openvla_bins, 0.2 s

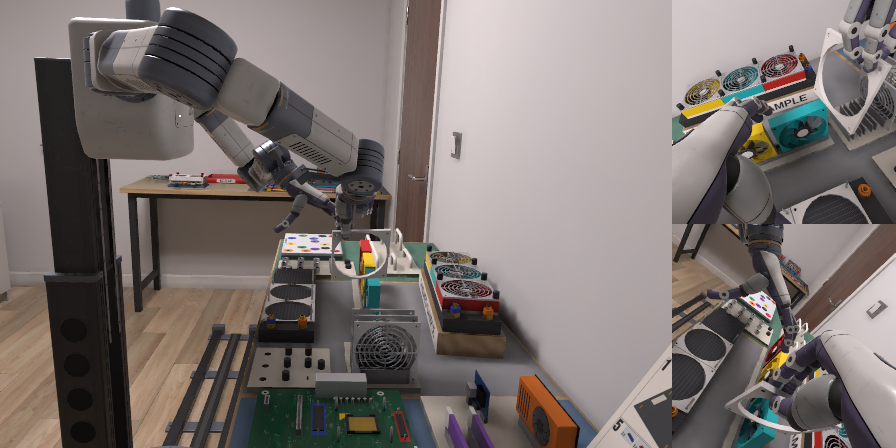R 18 14 1010, -4 84 54, -2 -54 84, 2, tips 14 38 124, 24 54 126, 6 55 125, -10 41 57, -21 40 52. L -52 26 1158, -2 99 -15, -100 -2 -2, 96, tips 15 36 107, 21 -129 108, 4 -129 109, -13 -130 105, -31 -124 84. Base. Camera 1299, 3 -97 -22

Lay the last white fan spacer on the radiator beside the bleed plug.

116 110 145 156 129 129 0 128 128 128 128 128 128 128 128 128 128 128 128 128 128 128 142 96 129 100 126 127 255 128 128 128 128 128 128 128 128 128 128 128 128 128 128 128 128 128 128
